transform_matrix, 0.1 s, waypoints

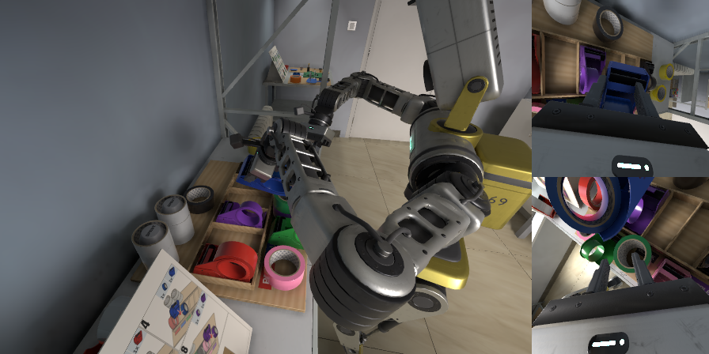R 381 53 203, 13 63 -77, 88 -42 -20, 40. L 476 194 235, 58 -31 -75, 11 -89 45, 49. Base. Camera 202 659 605, 36 -72 -59, -89 -45 1
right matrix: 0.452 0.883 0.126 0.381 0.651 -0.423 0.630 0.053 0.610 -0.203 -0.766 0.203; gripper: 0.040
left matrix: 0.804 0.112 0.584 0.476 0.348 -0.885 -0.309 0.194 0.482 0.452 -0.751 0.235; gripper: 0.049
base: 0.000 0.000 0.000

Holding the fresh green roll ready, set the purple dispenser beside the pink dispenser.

right matrix: 0.441 0.886 0.144 0.369 0.769 -0.456 0.448 0.083 0.462 -0.086 -0.882 0.173
left matrix: 0.741 0.177 0.648 0.479 0.309 -0.946 -0.094 0.263 0.597 0.270 -0.756 0.228; gripper: 0.030
